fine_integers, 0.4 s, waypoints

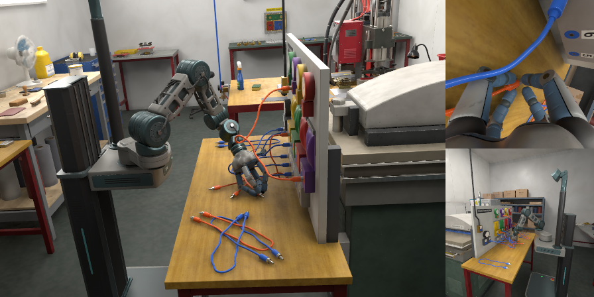R 530 -102 826, 40 -60 -69, -31 -80 51, 22, tips 0 -22 156, 17 0 158, 0 19 158, -22 0 156. Base. Camera 522 -1462 1522, -8 93 -36, 100 6 -7
53001,-10163,82576,24305,-2347,6592,2228,0,-2236,15613,1720,0,15777,0,1892,15751,-2233,0,15610,0,0,0

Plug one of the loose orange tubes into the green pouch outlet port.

52965,-10244,82286,24305,-2305,6556,1888,0,-2602,15748,784,0,15784,0,1118,15755,-2608,0,15743,5,0,0
